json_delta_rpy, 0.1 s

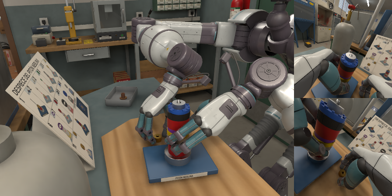R 697 35 30, 0 -1 -100, 100 7 0, 32, tips 22 31 154, 34 83 155, 9 83 155. L 697 157 102, 45 -56 -69, -78 -62 0, 57, tips 21 -19 153, 33 -95 155, 8 -96 155. Camera 959 557 427, -37 -83 -41, -91 42 -4

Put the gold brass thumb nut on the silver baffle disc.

{"right": {"grip": 0.19, "thumb": {"thumb_x": 0.0, "thumb_y": 1.3, "thumb_z": 0.0}, "index": {"index_x": 0.0, "index_y": -2.0, "index_z": 0.1}, "middle": {"middle_x": 0.0, "middle_y": -1.7, "middle_z": 0.0}}, "left": {"position": {"x": 6.8, "y": 2.7, "z": -0.2}, "grip": 0.63, "thumb": {"thumb_x": -0.1, "thumb_y": 2.3, "thumb_z": 0.0}, "index": {"index_x": 0.0, "index_y": -3.4, "index_z": 0.0}, "middle": {"middle_x": 0.0, "middle_y": -3.5, "middle_z": 0.0}}}
